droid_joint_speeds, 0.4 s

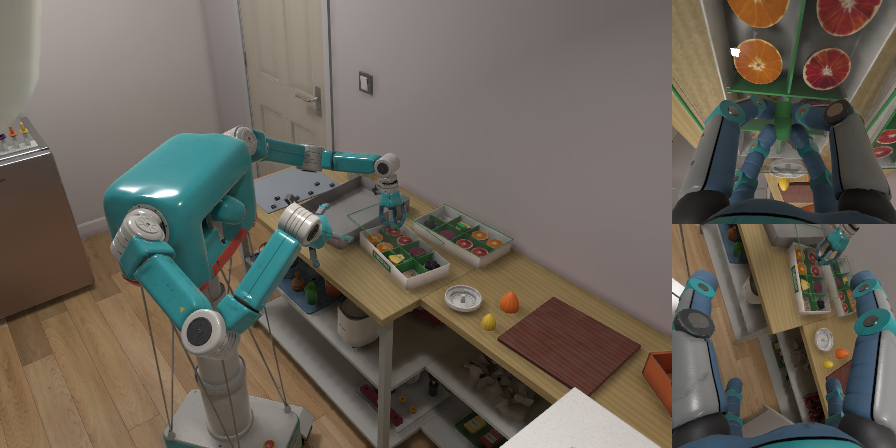R joints 59 44 -22 106 105 -85 67, 426 -95 410, -4 77 -64, 100 3 -4, 126, tips 0 -73 123, 72 0 123, 0 72 123, -72 0 123. L joints 31 54 -20 82 66 -87 -71, 508 437 119, 16 -15 -97, -7 98 -17, 16, tips 0 14 121, 16 0 122, 0 -16 123, -15 0 122. Torso joints 524. Base. Camera 800 -1171 1172, -25 80 -54, 96 28 -3

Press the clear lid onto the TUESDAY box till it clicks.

[0.00, 0.00, 0.00, 0.00, 0.00, 0.00, 0.00, 0.00, 0.000, 0.000, 0.000, 0.000, 0.000, 0.000, 0.000, 0.000, 0.000, 0.000, 0.000, 0.000, 0.25, -0.25, -0.17, -0.41, -0.07, 0.13, -0.33, 0.99, 0.000, 0.000, 0.003, 0.000, -0.003, 0.000, 0.000, 0.000, 0.000, 0.000, -0.003, 0.000, 0.000, 0.000, 0.000, 0.000]
